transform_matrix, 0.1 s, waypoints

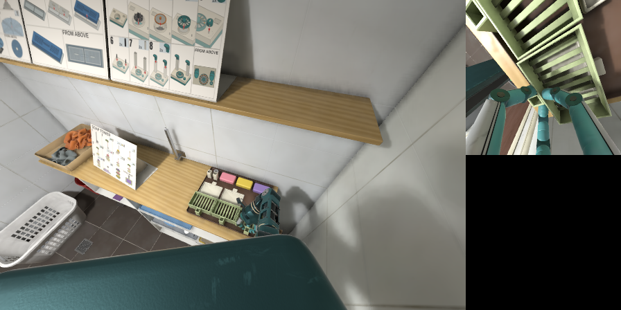R 150 353 850, -10 -17 -98, 99 2 -11, 15, tips 0 -20 151, 5 3 151, -18 11 151. Base. Head 83 49. Camera 40 79 1731, 8 65 -75, 99 -12 0
matrix: -0.037 0.994 -0.100 0.150 0.985 0.020 -0.173 0.353 -0.170 -0.105 -0.980 0.850; gripper: 0.015; thumb: 0.000 -0.020 0.151; index: 0.005 0.003 0.151; middle: -0.018 0.011 0.151
base: 0.000 0.000 0.000
head: 1.448 0.850

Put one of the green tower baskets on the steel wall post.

matrix: -0.033 0.997 -0.065 0.149 0.994 0.026 -0.107 0.352 -0.105 -0.069 -0.992 0.858; gripper: 0.001; thumb: 0.000 -0.006 0.145; index: -0.012 -0.007 0.139; middle: 0.000 0.000 0.141
